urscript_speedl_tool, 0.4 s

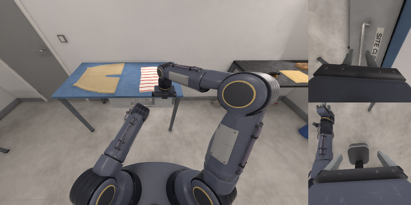R 57 485 429, 0 100 0, 100 0 1, 110. L -154 830 673, -1 55 84, -1 -84 55, 38. Base. Camera 930, 0 75 66, 100 0 0

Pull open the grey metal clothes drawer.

speedl(in_tool([0.000, 0.000, 0.000, 0.00, 0.00, 0.00]), a=5) # right
rq_move(0) # right
speedl(in_tool([0.001, 0.004, 0.084, 0.00, 0.00, 0.00]), a=5) # left
rq_move(167) # left
set_base([0.000, 0.000, 0.000])
